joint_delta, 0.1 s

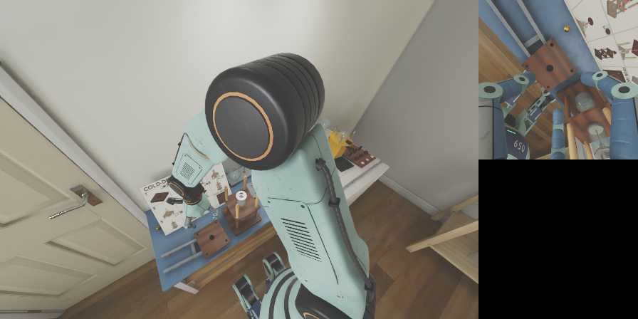R joints -22 18 121 -8 31 95, 354 149 192, 0 -1 -100, 40 -91 1, 71, tips 0 -44 147, 38 22 147, -37 22 147. Torso joints 197. Base. Camera 44 167 811, 58 -37 -73, -54 -84 0

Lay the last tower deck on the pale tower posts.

R480571497477431571499t500500500i500500501m500500500 B500500500
